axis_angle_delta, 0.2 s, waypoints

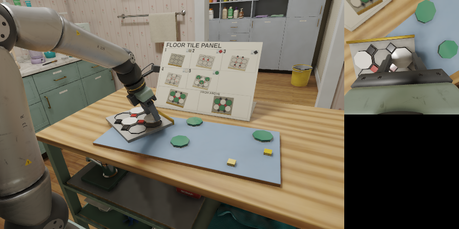R 487 -14 62, 31 -16 -94, -47 -88 0, 57. Camera -94 -420 411, 78 43 -45, 46 -89 -7

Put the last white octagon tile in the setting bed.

position: 0.0 0.0 -1.1; gripper: 3.7
